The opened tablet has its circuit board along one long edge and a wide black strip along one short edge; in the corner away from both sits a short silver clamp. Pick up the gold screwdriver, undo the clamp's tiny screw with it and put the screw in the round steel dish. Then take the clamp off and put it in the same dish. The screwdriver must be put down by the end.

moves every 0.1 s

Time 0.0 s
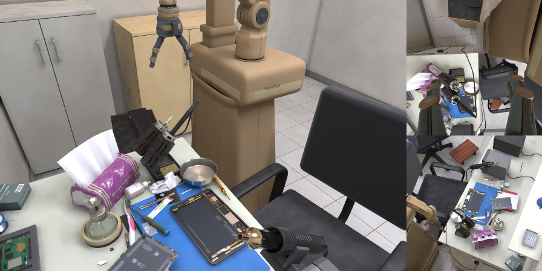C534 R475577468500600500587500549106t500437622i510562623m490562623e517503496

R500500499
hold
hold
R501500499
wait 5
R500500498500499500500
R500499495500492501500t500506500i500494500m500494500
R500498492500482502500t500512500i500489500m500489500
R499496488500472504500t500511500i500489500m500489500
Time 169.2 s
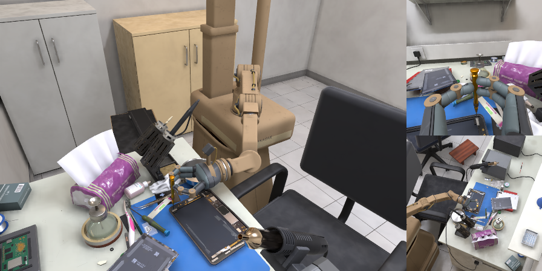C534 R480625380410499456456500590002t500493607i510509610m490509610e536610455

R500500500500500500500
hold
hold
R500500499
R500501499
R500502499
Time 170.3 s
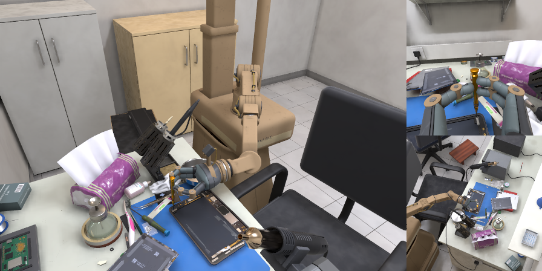C534 R480626380410499456456500590002t500493607i510509610m490509610e536612455

R499501499500490500500
R499501501500486500500
R499501501500483500500
R498501501501481500500
R499501501501481500500
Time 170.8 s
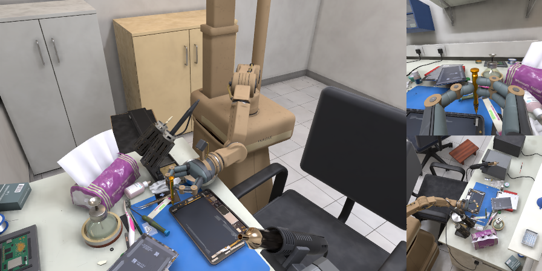C534 R480626379428498430430500572002t500493607i510510610m490509610e531594458

R499501500500481500500
R499501500500481500500
R499501500501481500500
R499501500501482500500
R499501500500484500500
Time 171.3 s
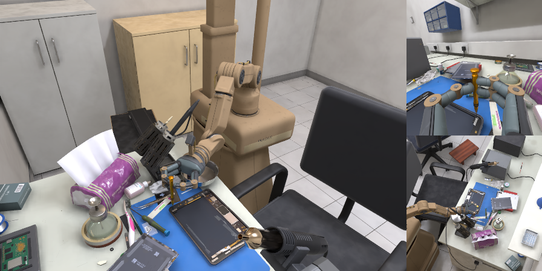C534 R480626380456499410410500544002t500493607i510510610m490509610e521588463

R499501500500488500500
R500501499500493500500
R500501499
hold
hold
hold
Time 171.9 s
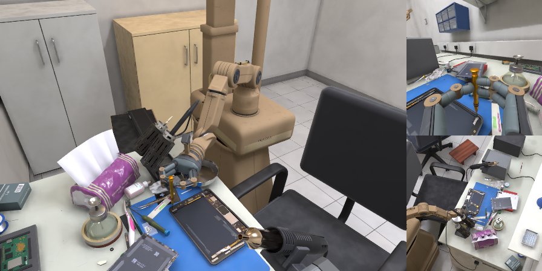C534 R480626380464499407407500536002t500493607i510509610m490509610e517588465

hold
hold
hold
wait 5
R500499499
R500497498500502500500
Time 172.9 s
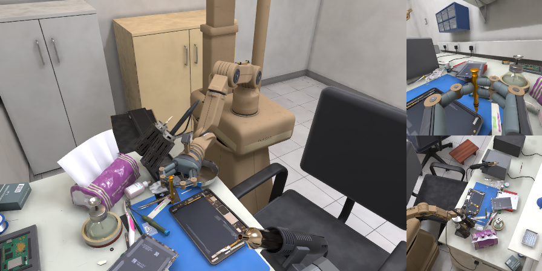C534 R480626380464499407407500536002t500493607i510510610m490509610e517587465

R500496498500508500500
R501497498500515501500
R502498498500523501500
R502499498500529500500
R502500498500531500500
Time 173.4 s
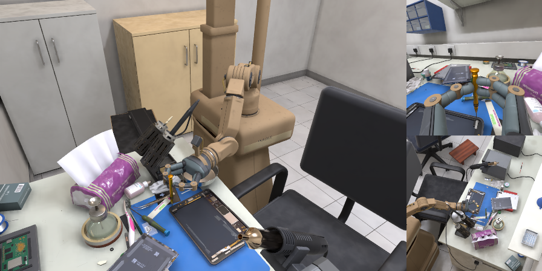C534 R480624379431499427427500569002t500493607i510510610m490509610e527589460

R502501499500530500500
R503502499500524500500
R502502499500517500500
R501501500500512500500
R501501500500506500500
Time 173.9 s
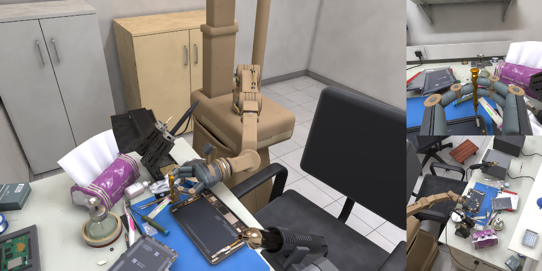C534 R480625379411499454454500589002t500493607i510510610m490509610e536609455

R501501500500502500500
R500500500
hold
hold
R500501501
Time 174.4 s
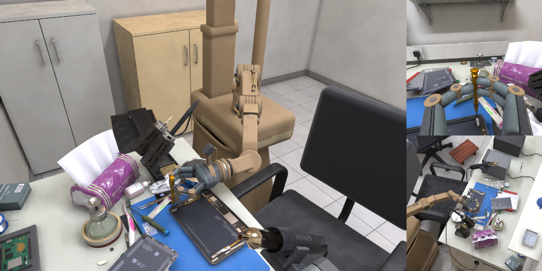C534 R480625379410499456456500590002t500493607i510510610m490509610e536612456

R500502501
R499502500
R499502500
R500502500
hold
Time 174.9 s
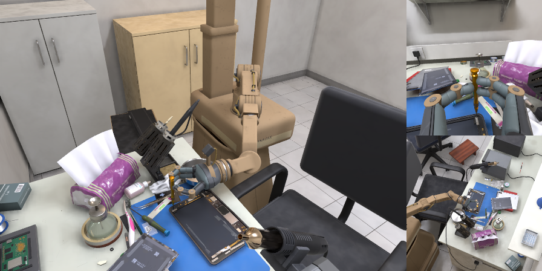C534 R480626380410499456456500590002t500493607i510510610m490509610e536612456

hold
hold
hold
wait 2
R499501500500495500500
R499501500500490500500
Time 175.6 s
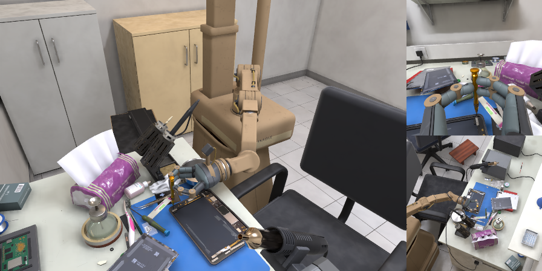C534 R480626380413499451451500587002t500493607i510510610m490509610e536607455

R499501500500486500500
R499501500500483500500
R499501501500481500500
R499501501501481500500
R499501500501481500500
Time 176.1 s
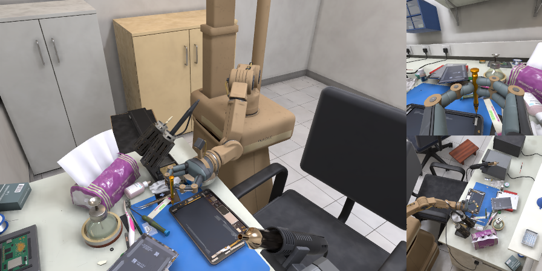C534 R480626380431498428428500569002t500493607i510510610m490509610e529591459

R498501500500481499500
R498501500500481499500
R499501500500482500500
R499501500500484500500
R499501500500488500500
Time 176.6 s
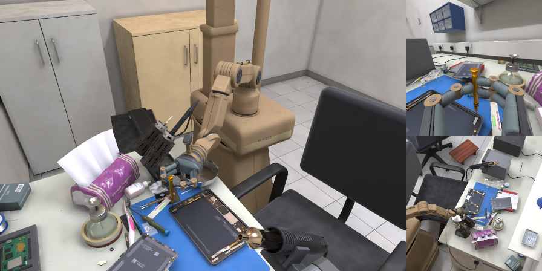C534 R480626380459499409409501541002t500493607i510509610m490509611e519587464

R500502499500493501500
hold
hold
R499499499
R499497499500502500500
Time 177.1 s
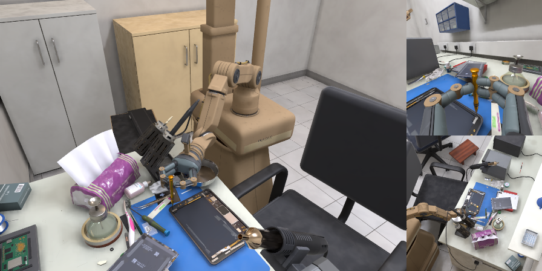C534 R480626380465499406406500535002t500493607i510510610m490509611e517588465

R500496498500508500500
R501497498500516501500
R502498498500523501500
R502499498500528500500
R502499498500531500500
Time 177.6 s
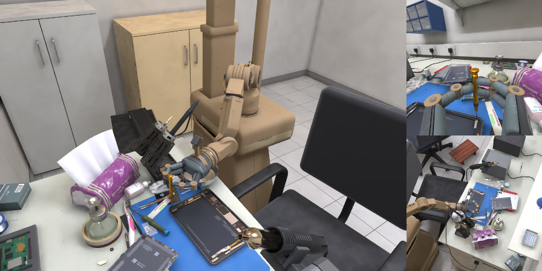C534 R480624379432498427427500568002t500493607i510510610m490509610e527589461

R502500498500531500500
R503502499500524500500
R502502499500518500500
R501501500500513500500
R502502501
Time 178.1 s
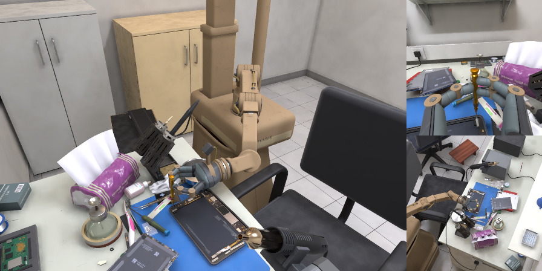C534 R480625380410499456456500590002t500493607i510510610m490509610e536609455

hold
hold
R500500500
R501501500
R501502500
R500503500
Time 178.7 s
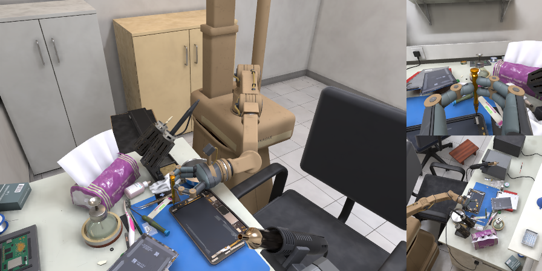C534 R481626380410499456456500590002t500493607i510510610m490509610e536610455

hold
hold
hold
R500498500
R500496500
hold
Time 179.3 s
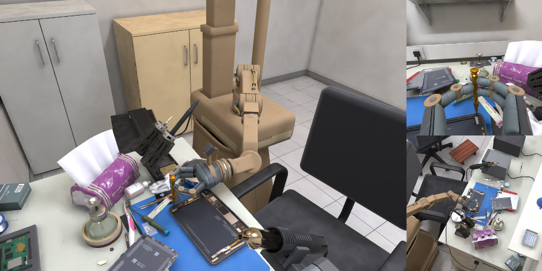C534 R480626380410499456456500590002t500493607i510510610m490509610e536610455

hold
hold
R499501499
R498502498
R499503499
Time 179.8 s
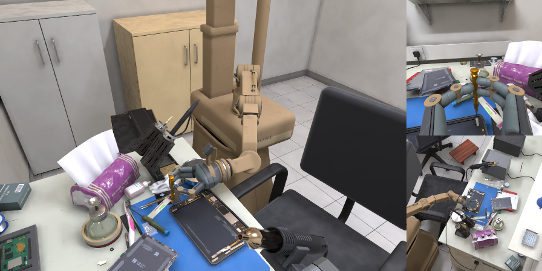C534 R480626380410499456456500590002t500493607i510510610m490509610e536612456

R500503500
R500502499
R500502499
hold
hold
hold
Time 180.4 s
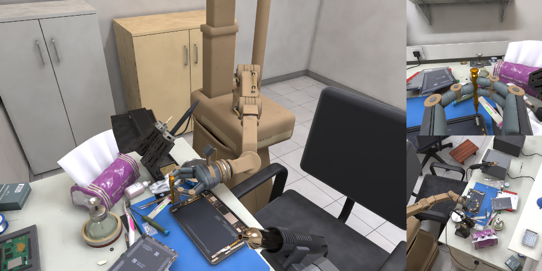C534 R480626380410498456456500590002t500493607i510509610m490509611e536613456

R499502499500495500500
R499501500500490500500
R499501501501486499500
R499501501501483499500
R498502501500481500500
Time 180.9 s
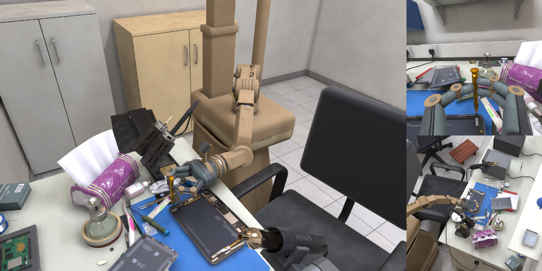C534 R480626379419499442442500581002t500493607i510510610m490509611e532596457

R498502500500481500500
R499501500500481499500
R499502500500481499500
R499502500500481500500
R499502500500482500500
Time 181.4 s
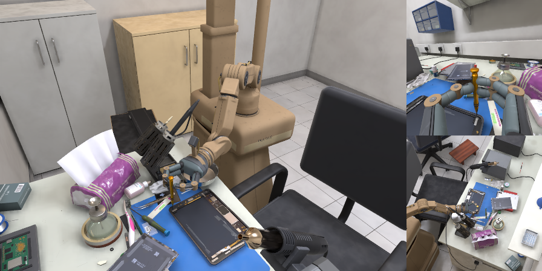C534 R480626379445499417417500555002t500493607i510509610m490509610e523588462

R498502500500484500500
R499502500501487500500
R499502499501493500500
hold
R500502499
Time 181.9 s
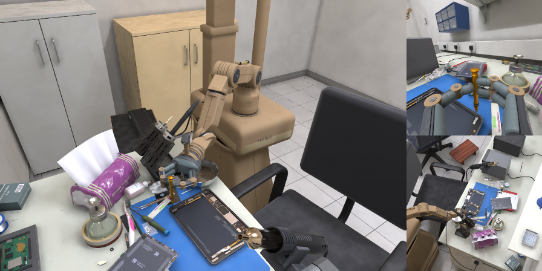C534 R480626380464499407407500536002t500493607i510510610m490509611e517588465

hold
Ri500488494m500487493
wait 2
R499499499
R499497498500501500500
R500497498499508501500
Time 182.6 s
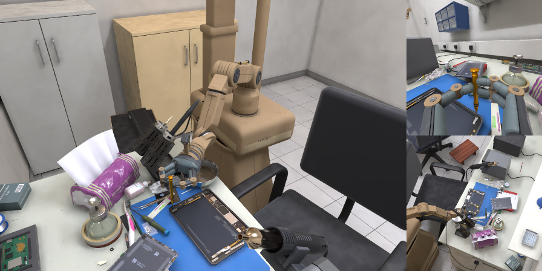C534 R480625380464500407407501536002t500493607i510509610m490509611e517587465

R501497498499516501500
R502498498500523501500
R502499498500529500500
R502500498500531500500
R502500499500530500500
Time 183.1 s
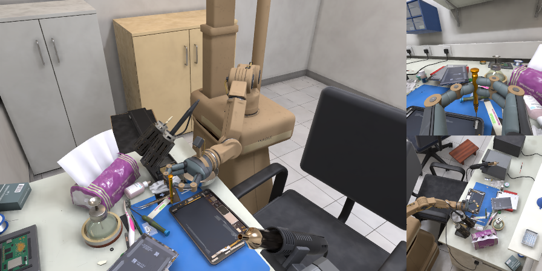C534 R480624379427498431431500573002t500493607i510509610m490509610e530592459

R502501499500524500500
R502502499500518500500
R502502500500512500500
R502502501500506499500
R500500501500502500500
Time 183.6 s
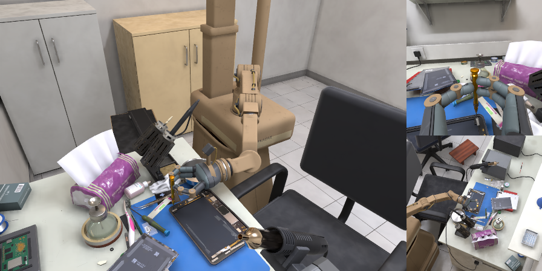C534 R480625380410499456456500590002t500493607i510509610m490509610e536611455

R500500500
hold
hold
hold
R499501499
R499502499
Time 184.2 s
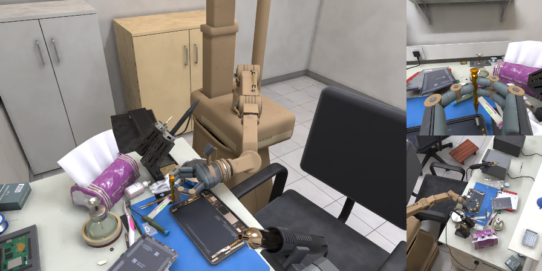C534 R480625380410499456456500590002t500493607i510509610m490509610e536612456

R500502500
hold
hold
hold
R499501499500495500500
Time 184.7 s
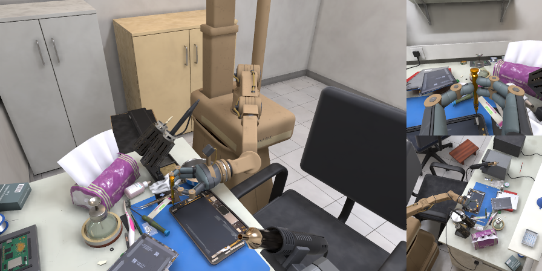C534 R480626379411498455455500589002t500493607i510509610m490509610e536613456

R499501499500490500500
R499501501500485500500
R499501501500482500500
R499501501501482499500
R499501501501482499500
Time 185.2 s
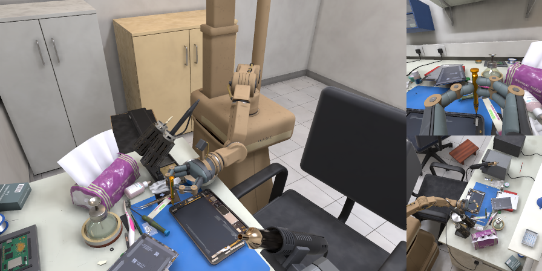C534 R480626380428499431431500572002t500493607i510509610m490509610e531593458

R498501500500481500500
R498501500500481500500
R499501500500481500500
R499501500500481500500
R499501500501484500500
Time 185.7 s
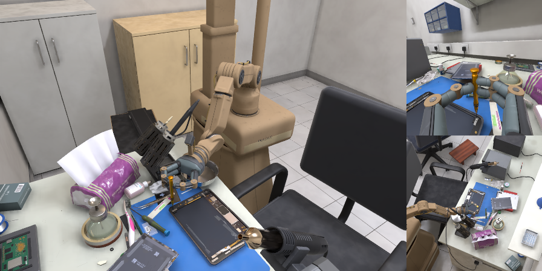C534 R480626380457499410410501543002t500493607i510509610m490509610e521588463

R499501500501488500500
R500501499500493501500
hold
hold
R500501499500500500500
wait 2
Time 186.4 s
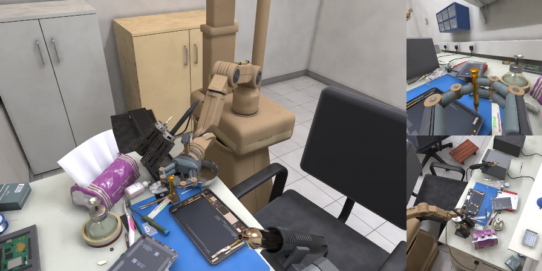C534 R480626380465499406406500535002t500493607i510509610m490509610e517588465

hold
R499499499
R499497499500502500500
R500496498500508500500
R502497498500516501500
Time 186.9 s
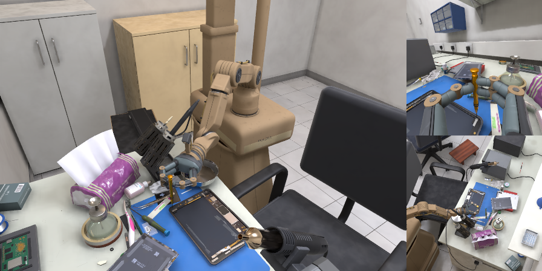C534 R480625379457499410410500543002t500493607i510509610m490509610e519587465

R502498498499523501500
R502499498499528501500
R502499498500531500500
R502500498501531500500
R502502499501524500500
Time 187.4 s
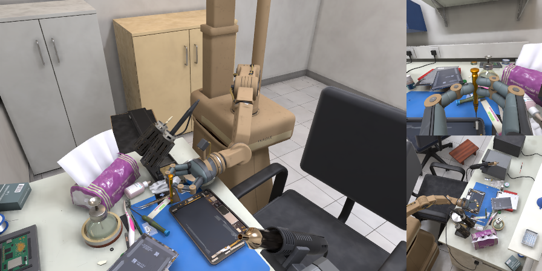C534 R480624379418499443443500582002t500493607i510509610m490509610e532596457

R502503499500517500500
R502501500500512500500
R502501501500506499500
hold
hold
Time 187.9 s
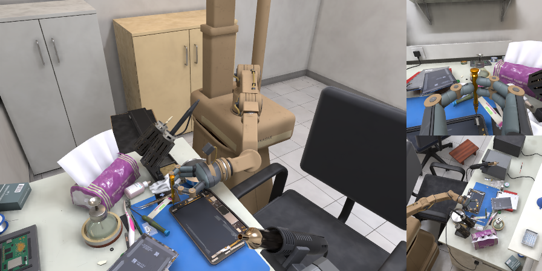C534 R480625380410500456456500590002t500493607i510509610m490509610e536610455

R500502500500500501500
R500503500
R500502500
R500502500
hold
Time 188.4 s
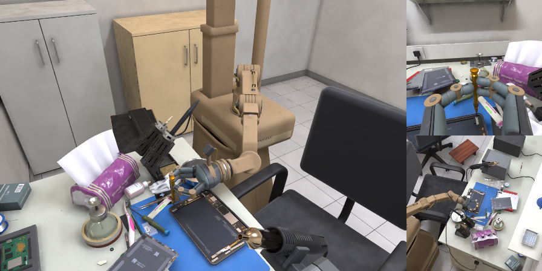C534 R480626380410499456456500590002t500493607i510509610m490509610e536611455

hold
hold
R499501500500496500500
R499501500500490500500
R499501500500485500500
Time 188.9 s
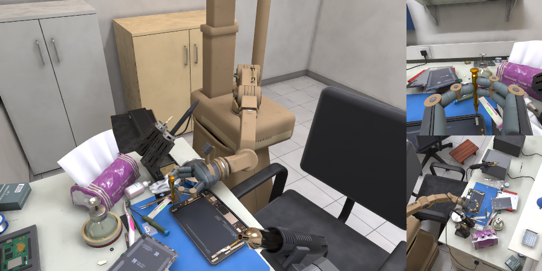C534 R480626380415498447447500585002t500493607i510509610m490509610e535603456

R499501501500483500500
R498501501500482499500
R498502500501481499500
R499502500501481500500
R499501501500481500500
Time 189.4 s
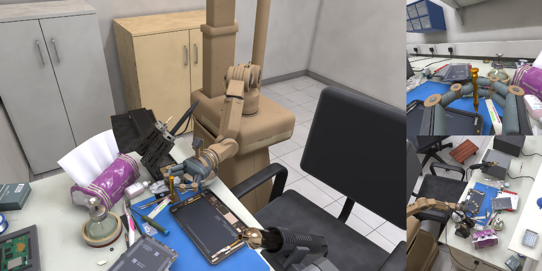C534 R480626380436499423423500564002t500493607i510509610m490509610e527590460

R499501500500481500500
R499502500500482500500
R499502500500484500500
R499502499500488500500
R499502499500493500500
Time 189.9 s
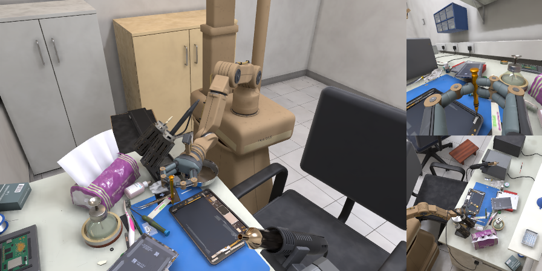C534 R480626380462499407407501538002t500493607i510509610m490509610e518588465

hold
hold
hold
R500499498
R500497498500502501500
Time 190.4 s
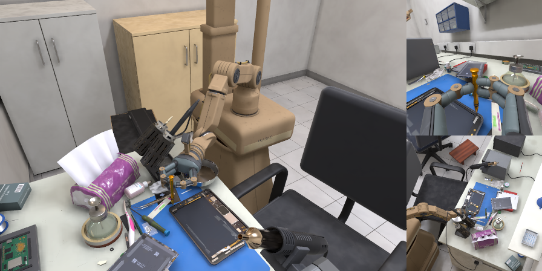C534 R480626380465499407406501535002t500493607i510509610m490509610e517587465

R500497498500508501500
R501497498500516501500
R501498498500523501500
R501499498500528500500
R502499498500531500500
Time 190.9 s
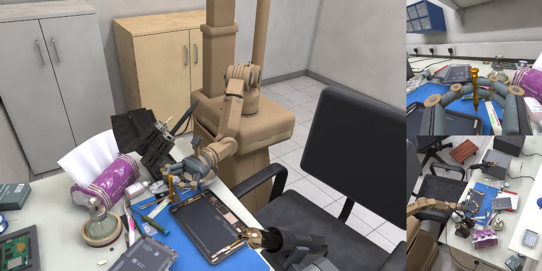C534 R480624380432498427427500568002t500493607i510509610m490509610e527589461

R503500498500531500500
R503502499500525500500
R502502499500518500500
R501501500500512500500
R501502501
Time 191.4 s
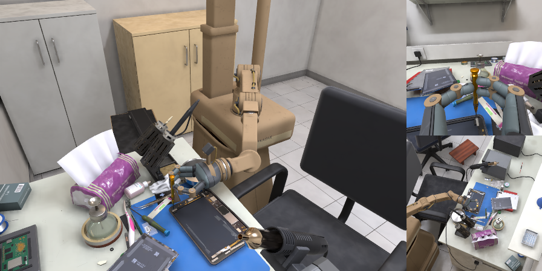C534 R480625380410499456456500590002t500493607i510509610m490509610e536609455

R500501500500501500500
hold
hold
R499501499
hold
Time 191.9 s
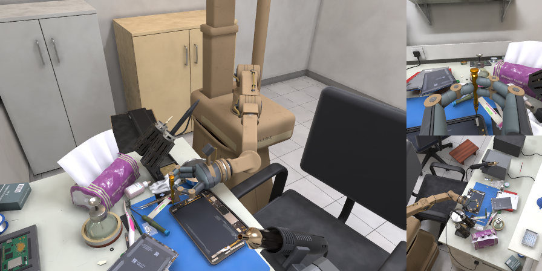C534 R480625380410499456456500590002t500493607i510509610m490509610e536611455

R499502500
R500503500
hold
hold
hold
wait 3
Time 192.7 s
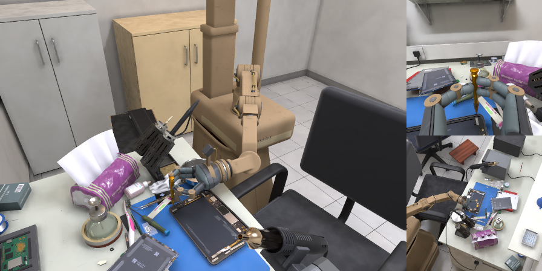C534 R480626380410499456456500590002t500493607i510509610m490509610e536612456

R499501499500495500500
R499501500500490500500
R499501501500486500500
R499501500500483500500
R499501501500481499500
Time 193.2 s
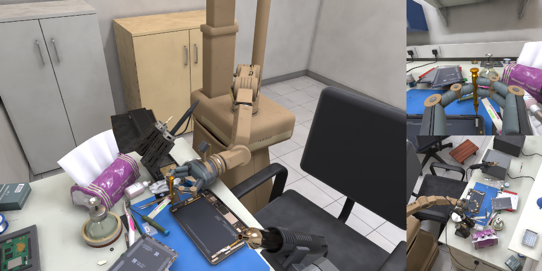C534 R480626379423498436436500577002t500493607i510509610m490509610e532597457

R499501501501481499500
R498501501501481500500
R498501500500481500500
R499501500500481500500
R499502500500482500500
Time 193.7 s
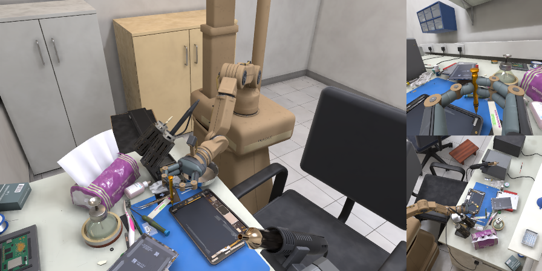C534 R480626380448499415415500552002t500493607i510509610m490509610e523588462

R499502500500484500500
R500502500501488500500
R500502499501493501500
hold
hold
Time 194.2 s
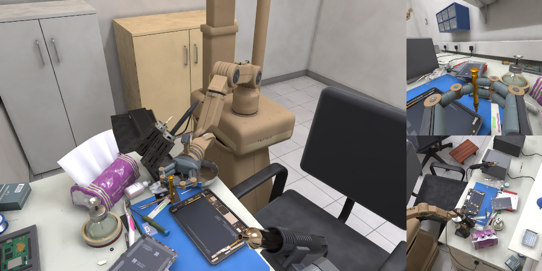C534 R480626380465499406406500535002t500493607i510509610m490509610e517588465

hold
hold
hold
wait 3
R500499499
R500497499500502500500
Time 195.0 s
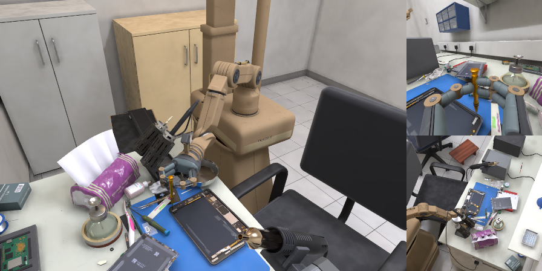C534 R480626380465499406406500535002t500493607i510509610m490509610e517588465

R500497498499508500500
R501497498499516500500
R502498498500523501500
R502499498500528501500
R502500498500531500500
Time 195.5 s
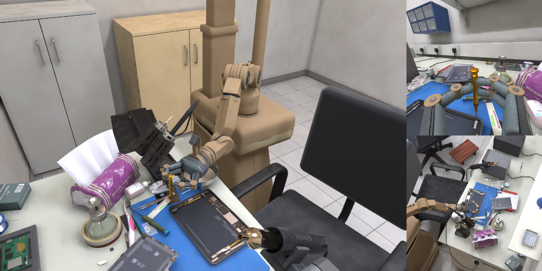C534 R479624379436498423423500564002t500493607i510509610m490509610e527589460

R502500498500531500500
R503501499500524500500
R502502499500517499500
R501502500500512500500
R502502501501506500500
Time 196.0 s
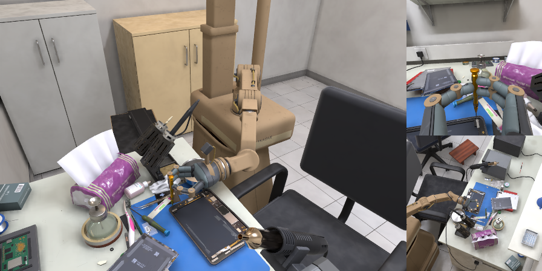C534 R480625379412499453453501588002t500493607i510509610m490509610e536609455

hold
hold
R500500500
R501501500499500500500
R501502500
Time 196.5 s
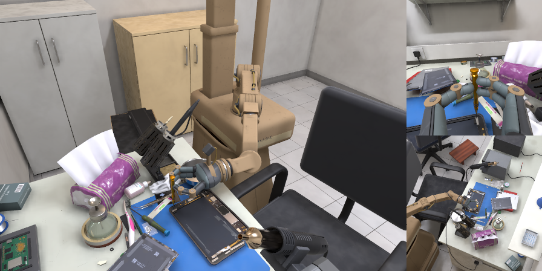C534 R480626380410499456456500590002t500493607i510509610m490509610e536610455

R500503500
hold
hold
hold
R500498500
R500496500
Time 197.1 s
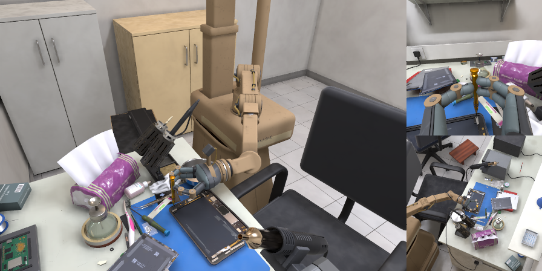C534 R480626380410499456456501590002t500493607i510509610m490509610e536610455

R500497500
hold
hold
R499501499
R499502499
R499503500
